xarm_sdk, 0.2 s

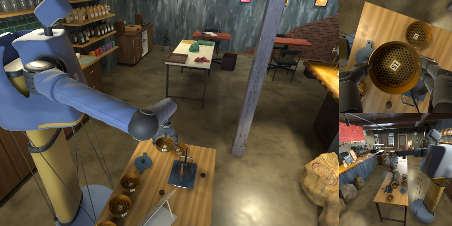R 670 -78 187, 0 20 -98, 100 -4 -1, 122, tips 0 -74 177, 15 70 179, -15 70 179. Base. Camera 585 -1206 1146, 8 84 -53, 100 -8 3
arm.set_servo_cartesian([669.6, -77.6, 186.7, -179.4, -11.7, 87.4])
arm.set_gripper_position(679)
arm.move_thumb(0.0, -74.4, 177.1)
arm.move_index(15.2, 69.8, 178.8)
arm.move_middle(-15.2, 69.7, 178.8)
base.move(0.0, 0.0, 0.0)

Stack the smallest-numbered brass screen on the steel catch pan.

arm.set_servo_cartesian([697.7, -113.8, 213.1, -179.1, -10.7, 81.9])
arm.set_gripper_position(596)
arm.move_thumb(0.0, -52.4, 179.2)
arm.move_index(15.2, 51.8, 179.8)
arm.move_middle(-15.2, 51.7, 179.8)
base.move(-0.1, -0.1, 0.0)
